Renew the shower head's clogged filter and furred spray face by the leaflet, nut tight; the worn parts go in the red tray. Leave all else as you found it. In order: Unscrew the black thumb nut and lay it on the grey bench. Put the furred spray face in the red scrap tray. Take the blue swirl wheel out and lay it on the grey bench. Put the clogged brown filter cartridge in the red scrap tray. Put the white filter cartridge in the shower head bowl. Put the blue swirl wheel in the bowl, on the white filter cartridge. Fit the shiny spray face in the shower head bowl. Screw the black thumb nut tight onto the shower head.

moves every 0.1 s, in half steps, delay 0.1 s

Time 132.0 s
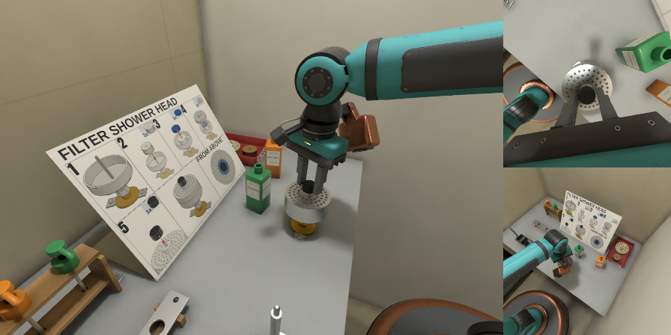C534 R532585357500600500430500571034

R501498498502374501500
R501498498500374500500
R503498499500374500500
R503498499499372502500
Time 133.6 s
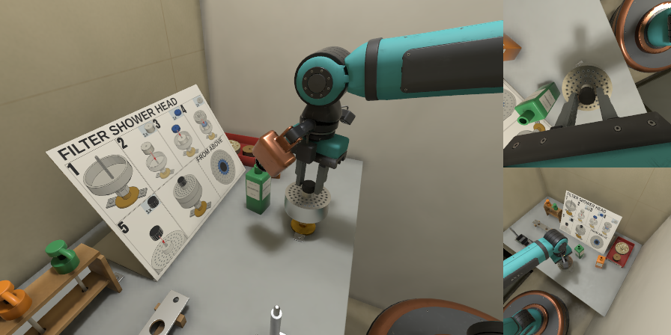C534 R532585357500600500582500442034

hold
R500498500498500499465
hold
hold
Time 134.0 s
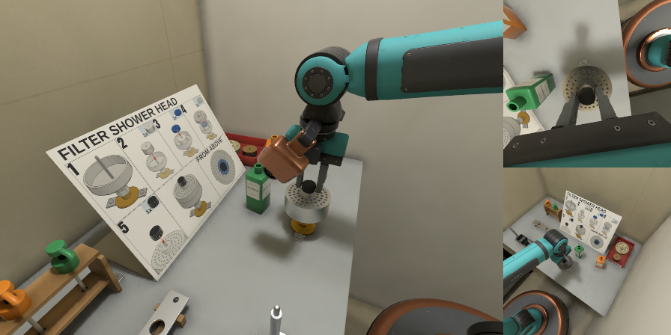C534 R532585357500600500590500456027

hold
R503498499500508500500
R503498499500546500500
R503498499500588500500
R501498498500614500500
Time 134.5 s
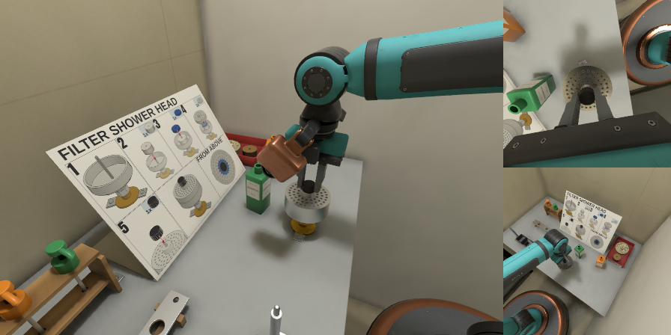C534 R532585357500600500585500448026

R501498498500622500500
R501498498500622500500
R501498498500622500500
R501498498500622500500
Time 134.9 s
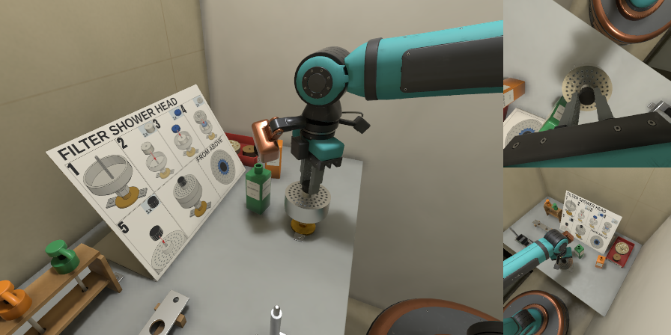C534 R532585357500600500525500403026

R503498499500624500500
R502498501500624500500
R502498501500622500500
R502498501500612500500
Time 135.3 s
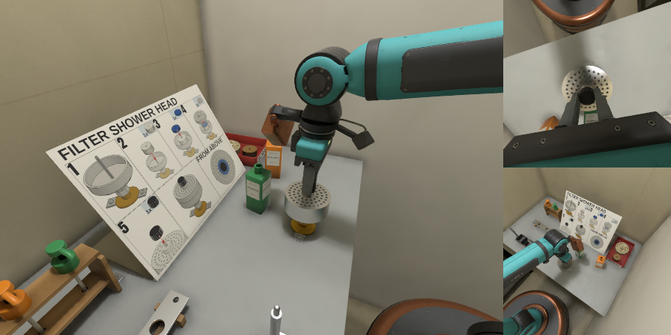C534 R532585357500600500447500415026

R502498501500600500500
R502498501500594500500
R502498501500594500500
R503498499500596500500
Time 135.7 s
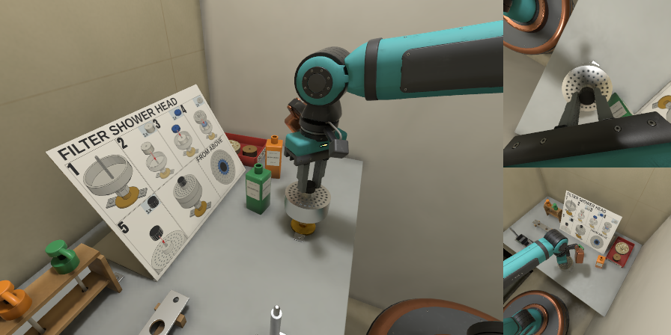C534 R532585357500600500406500466026

R503498499500596500500
R503498499500594500500
R503498499501588498500
R503498499501560498500
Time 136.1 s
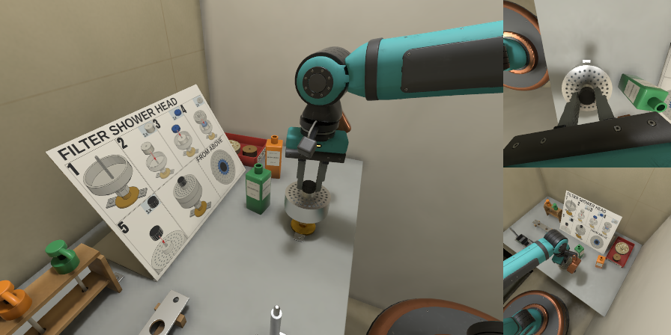C534 R532585357499600500404499527027

hold
hold
hold
R503498499500504500515
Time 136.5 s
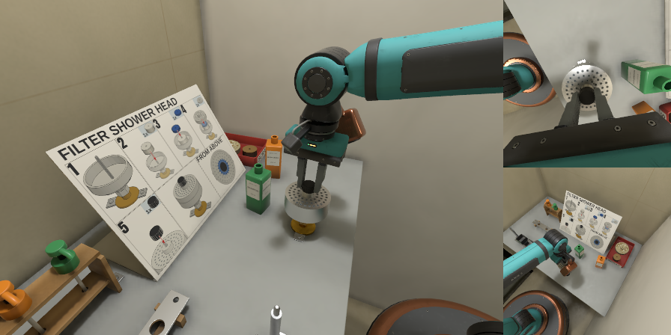C534 R532585357500600500413500549026

hold
hold
hold
hold
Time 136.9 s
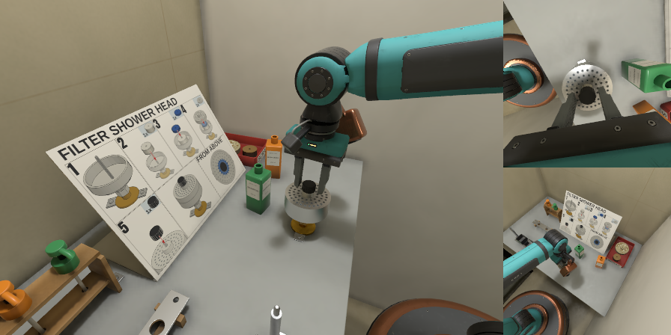C534 R532585357500600500414500551041

hold
R501476498500500500513
R501454498500500500538
R501428498
R503416499500500500535
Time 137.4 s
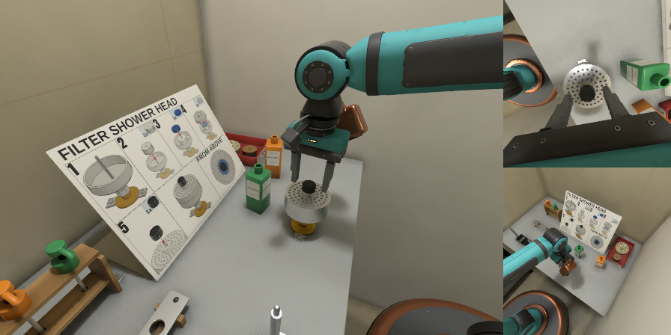C534 R532582357500600500414500551067

R502406501
R502408501499500502510
R501422498
R501442498
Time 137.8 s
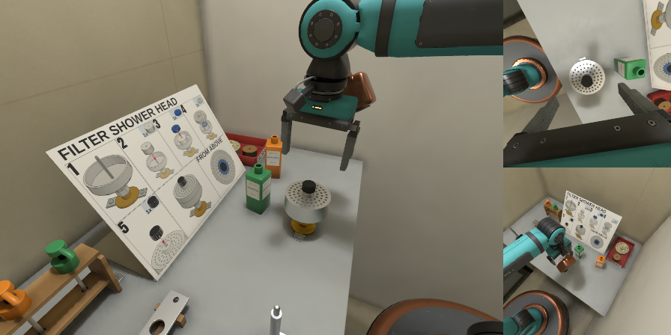C534 R532565357500600500414500551110

R501466498
hold
hold
hold
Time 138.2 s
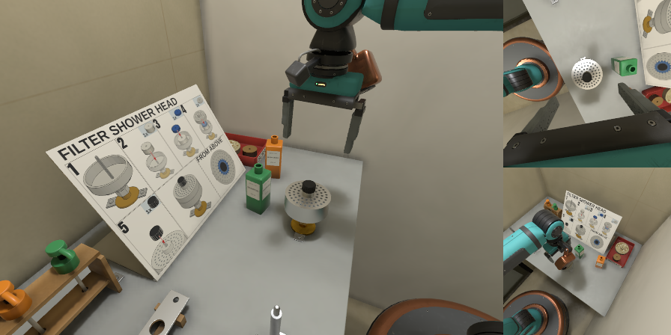C534 R532558357500600500414500551110

hold
hold
hold
hold
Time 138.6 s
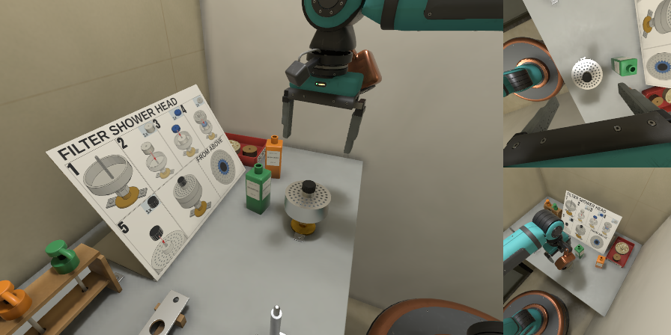C534 R532558357499600500414500551110

hold
hold
hold
hold
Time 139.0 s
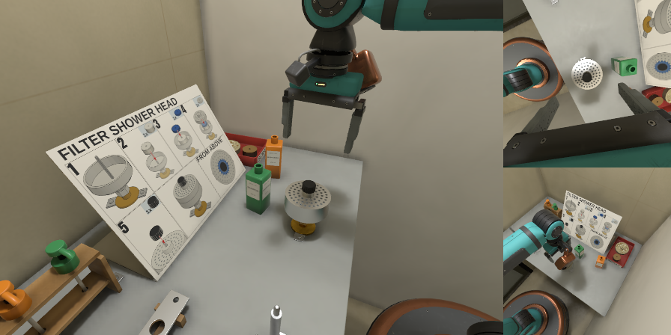C534 R532558357499600500414500551110

done
